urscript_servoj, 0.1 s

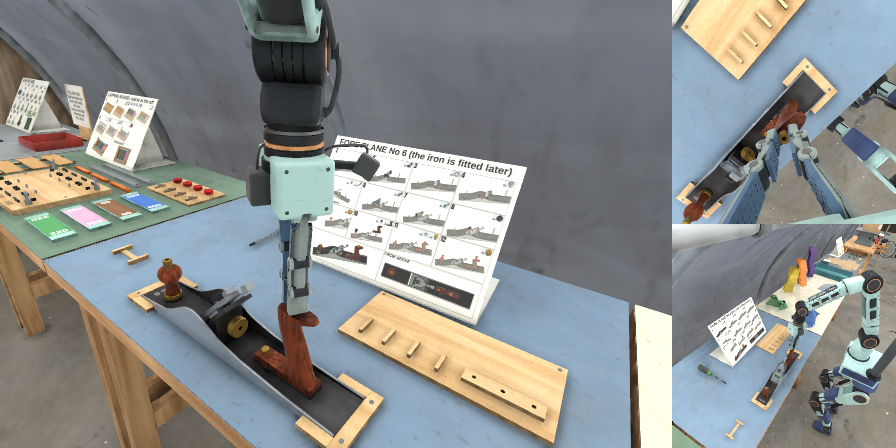R joints -19 18 11 109 -4 53 -117, 423 210 154, 0 0 -100, -53 -85 0, 15. Torso joints 308. Base. Camera 136 -51 423, 75 53 -41, 59 -81 4
servoj([-0.3299, 0.3161, 0.1895, 1.8967, -0.0711, 0.9331, -2.0343])
rq_move(227)
set_torso([0.308])
set_base([0.000, 0.000, 0.0000])

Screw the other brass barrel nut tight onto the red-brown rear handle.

servoj([-0.3551, 0.3146, 0.1599, 1.8969, -0.0600, 0.9322, -1.8606])
rq_move(255)
set_base([0.000, 0.000, 0.0007])
